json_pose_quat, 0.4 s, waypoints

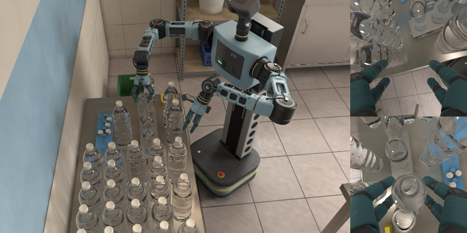R 546 -162 232, 25 33 -91, 80 -59 0, 47, tips 19 -31 131, 19 32 131, -19 32 131, -19 -31 131. L 486 160 293, 41 -7 -91, -70 -66 -27, 71, tips 19 43 131, 19 -44 131, -19 -44 131, -19 44 131. Base. Camera 1128 911 1371, -41 -56 -72, -81 58 1
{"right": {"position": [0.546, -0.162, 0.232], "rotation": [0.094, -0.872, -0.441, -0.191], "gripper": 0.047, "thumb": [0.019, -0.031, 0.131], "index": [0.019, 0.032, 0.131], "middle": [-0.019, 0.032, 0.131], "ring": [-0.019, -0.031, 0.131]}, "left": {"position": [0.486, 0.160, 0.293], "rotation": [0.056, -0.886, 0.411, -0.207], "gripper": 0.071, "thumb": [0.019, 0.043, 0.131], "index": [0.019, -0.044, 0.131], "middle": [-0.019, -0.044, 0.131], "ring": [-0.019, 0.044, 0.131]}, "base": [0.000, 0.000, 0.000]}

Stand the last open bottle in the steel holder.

{"right": {"position": [0.531, -0.145, 0.228], "rotation": [0.108, -0.845, -0.489, -0.187], "gripper": 0.033, "thumb": [0.019, -0.024, 0.129], "index": [0.019, 0.021, 0.129], "middle": [-0.019, 0.020, 0.128], "ring": [-0.019, -0.018, 0.128]}, "left": {"position": [0.486, 0.160, 0.294], "gripper": 0.070, "middle": [-0.019, -0.043, 0.131]}}
